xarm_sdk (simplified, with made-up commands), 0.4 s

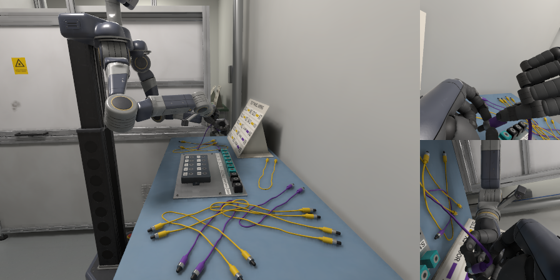R 482 -81 182, 59 36 -72, -26 93 26, 12, tips 15 28 124, 15 66 126, 6 44 74, -10 40 66, -22 39 60. L 495 -79 148, -23 -91 -34, -88 34 -33, 2, tips 18 -34 106, 18 -58 107, 6 -45 62, -10 -43 56, -22 -42 51. Base. Camera 395 -1159 405, 5 96 -26, 100 -5 -1
right.set_servo_cartesian([482.2, -81.4, 181.6, 160.4, 40.0, -177.3])
right.set_gripper_position(108)
right.move_thumb(14.7, 27.6, 124.0)
right.move_index(15.1, 65.7, 125.6)
right.move_middle(6.3, 43.8, 74.2)
right.move_ring(-9.8, 39.9, 66.2)
right.move_little(-21.5, 39.0, 59.7)
left.set_servo_cartesian([495.5, -78.8, 148.1, -136.6, -61.7, -150.9])
left.set_gripper_position(20)
left.move_thumb(18.4, -34.4, 106.3)
left.move_index(18.4, -58.1, 107.2)
left.move_middle(6.4, -45.2, 62.3)
left.move_ring(-10.0, -43.2, 55.6)
left.move_little(-21.8, -42.2, 50.7)
base.move(0.0, 0.0, 0.0)

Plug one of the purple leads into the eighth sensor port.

right.set_servo_cartesian([482.6, -77.8, 173.1, 160.3, 39.9, -177.4])
right.set_gripper_position(109)
right.move_thumb(14.4, 27.8, 124.9)
right.move_index(14.7, 65.9, 125.7)
right.move_middle(6.3, 43.8, 74.1)
right.move_ring(-9.9, 39.6, 65.8)
right.move_little(-20.5, 38.8, 59.3)
left.set_servo_cartesian([495.3, -78.9, 148.1, -136.6, -61.7, -150.9])
left.set_gripper_position(0)
left.move_thumb(19.5, -40.6, 103.9)
left.move_index(19.5, -52.2, 104.1)
left.move_middle(6.4, -45.2, 62.2)
left.move_ring(-10.3, -43.6, 56.1)
left.move_little(-21.4, -42.2, 50.8)
base.move(-0.2, -0.1, 0.0)
